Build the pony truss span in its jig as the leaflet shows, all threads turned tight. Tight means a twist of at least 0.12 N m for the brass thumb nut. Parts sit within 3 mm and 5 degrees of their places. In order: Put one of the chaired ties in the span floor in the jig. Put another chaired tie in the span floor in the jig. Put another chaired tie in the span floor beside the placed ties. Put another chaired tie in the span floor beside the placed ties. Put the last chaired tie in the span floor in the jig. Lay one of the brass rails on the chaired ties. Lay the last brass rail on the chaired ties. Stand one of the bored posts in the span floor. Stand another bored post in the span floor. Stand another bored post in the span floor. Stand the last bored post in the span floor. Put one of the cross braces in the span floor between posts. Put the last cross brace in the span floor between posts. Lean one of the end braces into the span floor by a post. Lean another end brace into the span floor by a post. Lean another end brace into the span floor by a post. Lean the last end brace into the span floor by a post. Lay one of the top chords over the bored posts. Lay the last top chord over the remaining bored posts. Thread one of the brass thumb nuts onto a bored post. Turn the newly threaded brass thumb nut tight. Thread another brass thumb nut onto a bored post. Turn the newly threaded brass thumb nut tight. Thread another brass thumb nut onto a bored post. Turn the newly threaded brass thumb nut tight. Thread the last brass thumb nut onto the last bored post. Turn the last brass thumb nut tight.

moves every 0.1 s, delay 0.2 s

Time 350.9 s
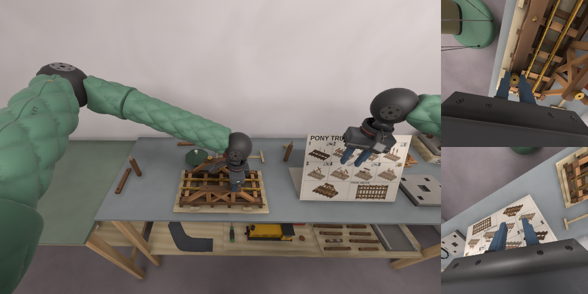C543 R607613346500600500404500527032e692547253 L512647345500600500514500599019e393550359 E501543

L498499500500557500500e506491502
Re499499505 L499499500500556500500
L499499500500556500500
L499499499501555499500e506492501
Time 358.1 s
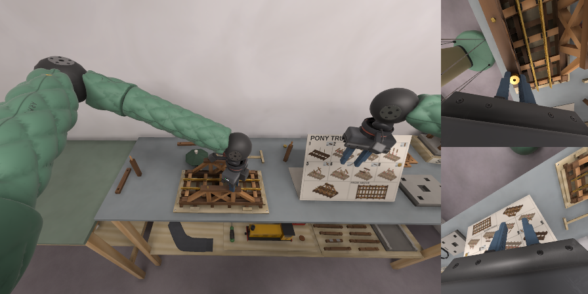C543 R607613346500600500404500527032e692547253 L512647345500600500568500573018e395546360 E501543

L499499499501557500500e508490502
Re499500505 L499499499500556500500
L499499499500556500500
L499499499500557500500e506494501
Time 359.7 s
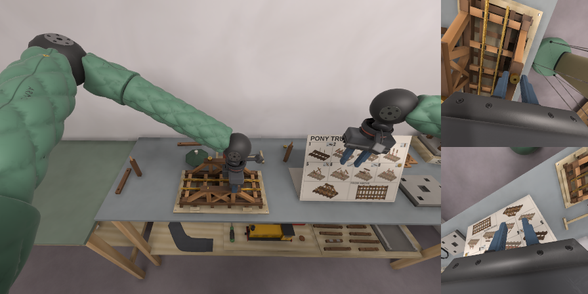C543 R607613346500600500404500527032e692547253 L512647345501600500503500400026e399535360 E501543

hold
L499499499500477500500
L499499499500454500500e501508501
L499499499500444500500
L499499499500444500500
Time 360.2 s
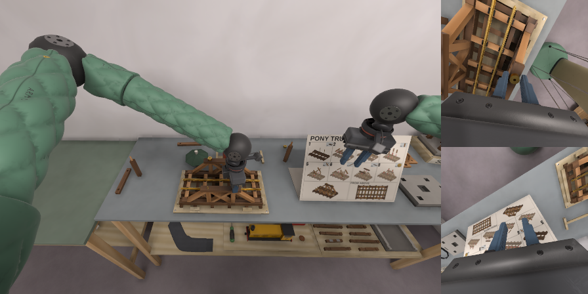C543 R607613346500600500404500527032e692547253 L512647345501600500535500406026e399536360 E501543

L499499499500444500500e500512501
L499499498500444500500
L499498498500444500500e500511501
L499499499500444500500
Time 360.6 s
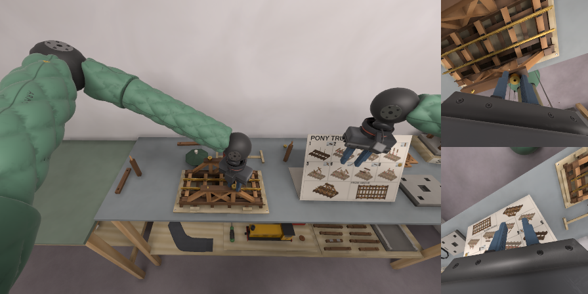C543 R607613346500600500404500527032e692547252 L512646345500600500592500462026e397540360 E501543

L499499499500444500500e500511501
L498500499500443500500
L499498499500443500500
L499499499500444500500e499511501
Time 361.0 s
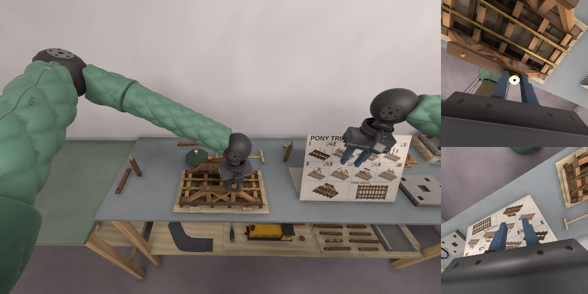C543 R607613346500600500404500527032e692547253 L512647345500600500591500542026e396544360 E501543

Re499501506 L499499499500444500500
L499499499500443500500
L499500498500444500500e499516500
L499498499500444500500
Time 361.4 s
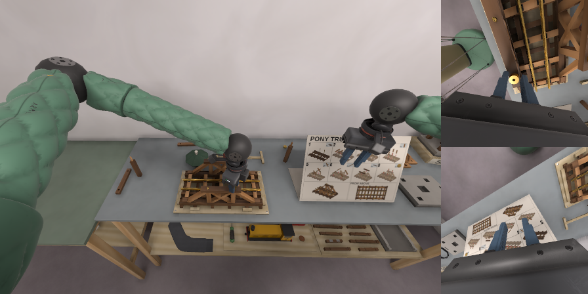C543 R607614346500600500404500527032e692548253 L512647345500600500531500595026e394549359 E501543

L499499499500444500500e499513500
L499499499500443500500
L499499499500444500500e500512500
L499499499500444500500
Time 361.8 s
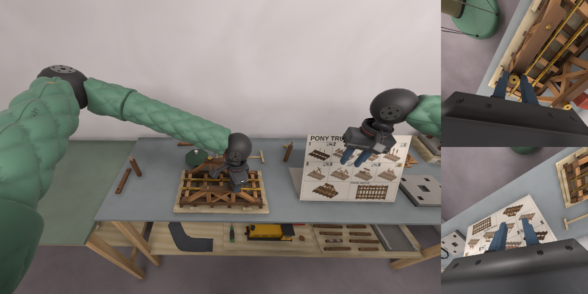C543 R607613346500600500404500527032e692548252 L512647345500600500452500588026e392554359 E501543

L499498499500444500500
L499499499500443500500e499516499
L499500498500443500500
L499498499500443500500e499513499
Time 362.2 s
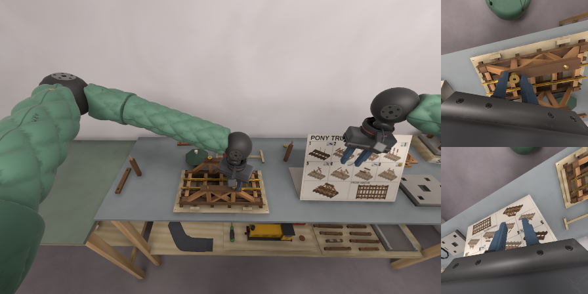C543 R607613346500600500404500527032e692548252 L512647345500600500403500525026e391559358 E501543

L499499498500444500500
L499499499501448500500
L499499499501466500500
L499499499500488500500
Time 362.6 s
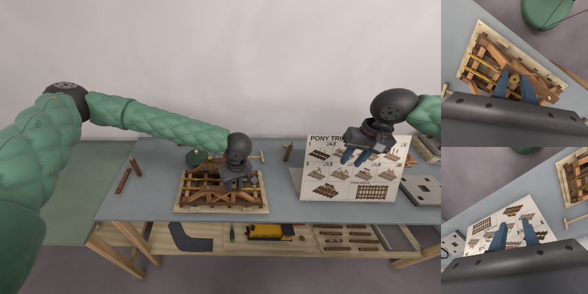C543 R607613346500600500404500527032e692548252 L512647345500600500415500447026e389565357 E501543

L499498499500498499500
L499499499500500499474
hold
hold
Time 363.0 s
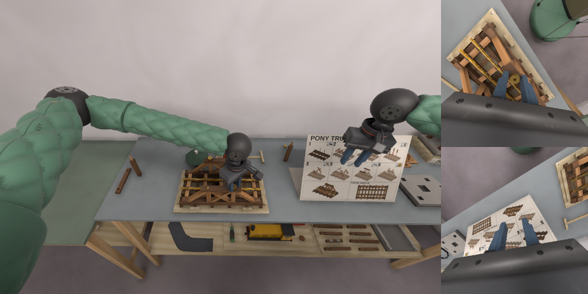C543 R607613346500600500404500527032e692548252 L512647345500600500422500438025e388566357 E501543

hold
L499499499500504500500
L499499499500522500500e506494502
L499499499501542500500
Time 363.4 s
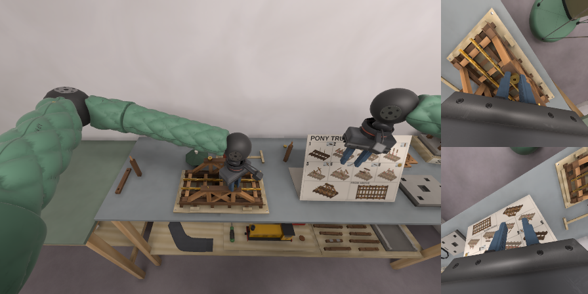C543 R607613346500600500404500527032e692548253 L512647345500600500421500439018e389566357 E501543

L499499499501552500500e508485504
L499499499500553500500
L499499498500554500500
L499499499500554500500e508487503
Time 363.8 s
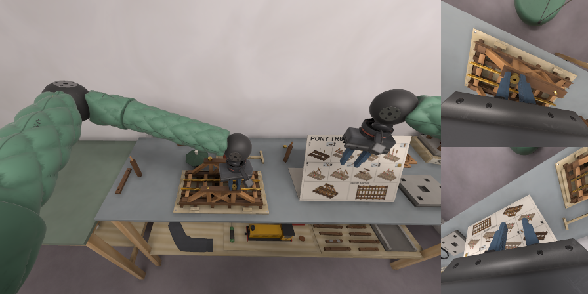C543 R608613346500600500404500527032e692548253 L512646345500600500400500503018e390560358 E501543

L498499499500554500500
L498499499500555500500
L498499499501555500500e506491502
L498499499501555500500
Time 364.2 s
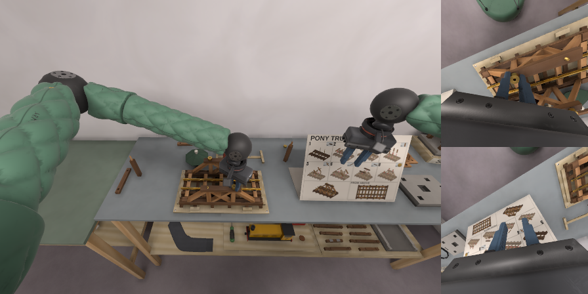C543 R607613346500600500404500527032e692548253 L512647345500600499432501573018e391555359 E501543

L498499499500554500500e508488503
Re499497505 L498499499500555501500
L498499499501555500500e508490502
L499499499501554500500
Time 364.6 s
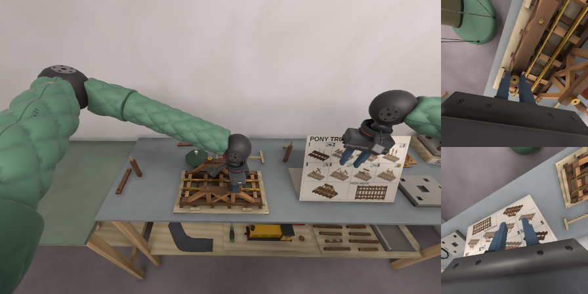C543 R607615346500600500404500527032e692548253 L512649345500600500505500600018e394552359 E501543

L499498499500555500500
L499498500500554500500e507490502
L499498500500554500500
L499498500501554500500e507489502
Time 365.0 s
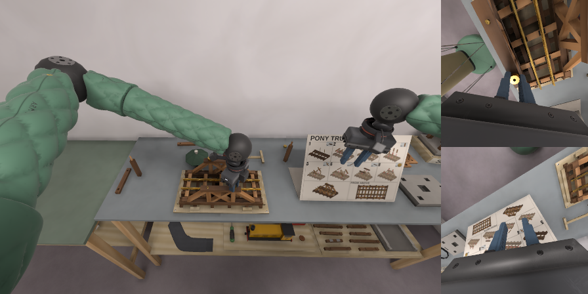C543 R607613346500600500404500527032e692548253 L512647345500600500574500567018e395546360 E501543

L499498500501554500500
L499498500501554500500
L499498500500553500500e506493501
L499498500500554500500
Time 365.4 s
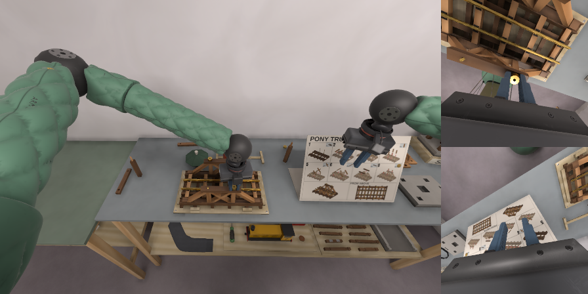C543 R607614346500600500404500527032e692548253 L512648345500600500600500494018e397543360 E501543

L499498500501554499500e507492500
L499498500501551499500
L499498500500532500500
L499498500500512500500
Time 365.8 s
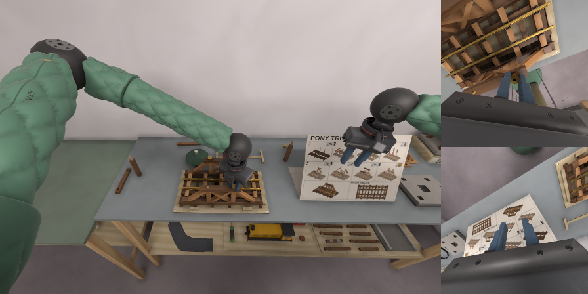C543 R607612346500600500404500527032e692547253 L512647345500600500567500426018e399537360 E501543

hold
hold
L499498499501522499500
L499498499501540499500e505496501
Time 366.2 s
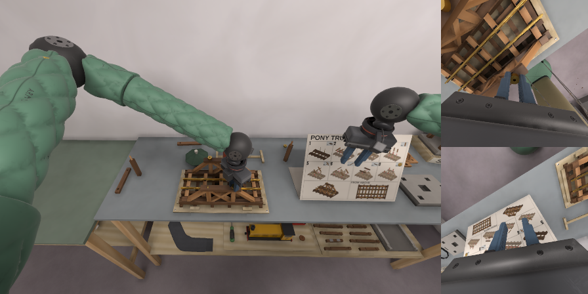C543 R607612346500600500404500527032e692547253 L512647345500600500559500419018e399537360 E501543

L499498499500532500500
L499498499500513500500
hold
hold
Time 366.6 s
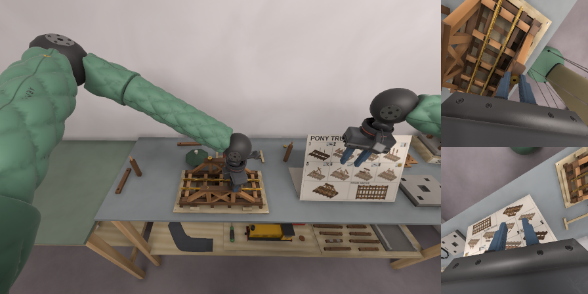C543 R607613346500600500404500527032e692548253 L512647345500600500524500403019e400535360 E501543

L498498499500500500513
hold
hold
L499498499
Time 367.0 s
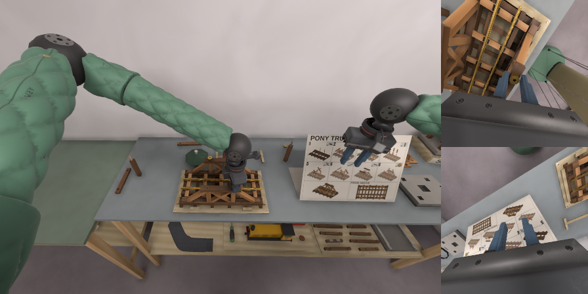C543 R607613346500600500404500527032e692548253 L512647345501600500524500403032e399535360 E501543

R499497499500500500506 L499497499
R499491502500499500500 L499492499
R498485507500497500500 L498485499
R495480520500491500500 L492474499501498500500
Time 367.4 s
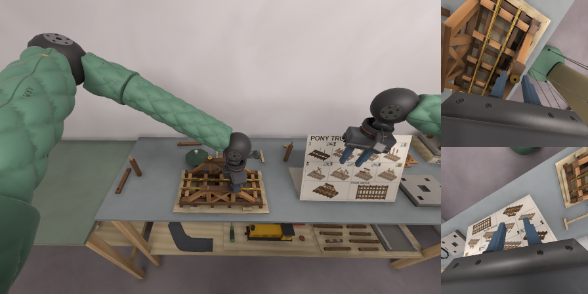C543 R607612347500600500404500527038e692547253 L512646345500600500524500403032e399535360 E501543

R493479534500485500500 L483466499500496500500
R492483543500482500500 L469465501500492500500e468478484
R492489546500481500500 L457472501500488500500e458482480
R492494546500481500500 L451477501500486500500e452488476
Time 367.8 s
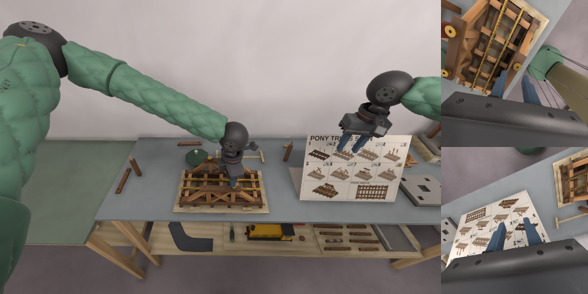C543 R605605360500600500400500508038e688542265 L504634345500600500530500405032e389527355 E501543

R493498547501480499500 L447480501500485500500e449493472
R493503546501480499500 L447485500500485500500e449496469
R494504546501481500500 L447486501500485500500e451499467
R494507545500481500500 L448488501499485501500e452501466
